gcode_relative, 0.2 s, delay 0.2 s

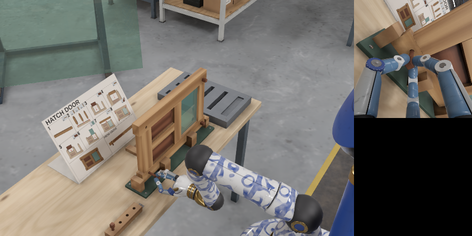R 638 -72 31, 100 -1 -8, 3 -87 50, 7, tips 0 -15 145, 6 3 145, -11 6 145. Base. Camera -73 875 1286, 43 -65 -63, -84 -55 0

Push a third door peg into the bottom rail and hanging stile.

G91 G1 X9.0 Y-0.1 Z0.1 A0.0 B0.0 C0.0 S0.0
